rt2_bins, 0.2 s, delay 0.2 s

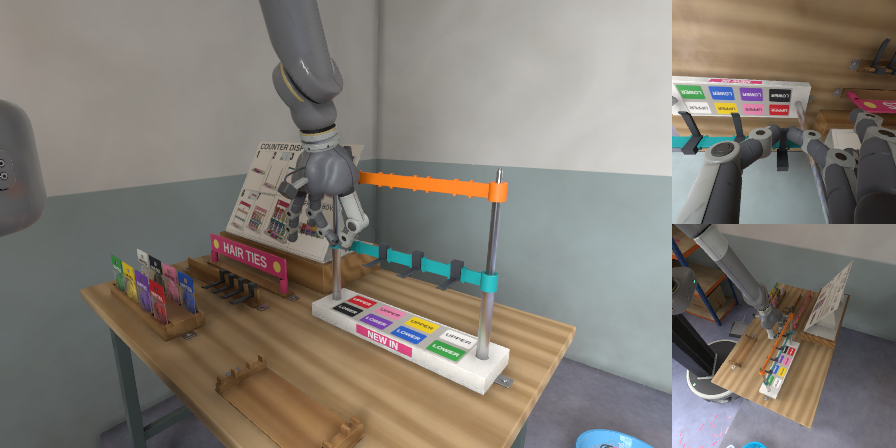R 597 -170 178, 29 -7 -95, 44 89 7, 5, tips 0 -15 175, 30 95 177, 0 13 178, -30 98 175. Base. Camera -41 -343 375, 93 26 -25, 26 -96 -1

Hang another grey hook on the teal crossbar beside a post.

0 128 127 124 127 126 130 255 128 128 128 128 128 128 128 128 128 128 128 128 128 128 128
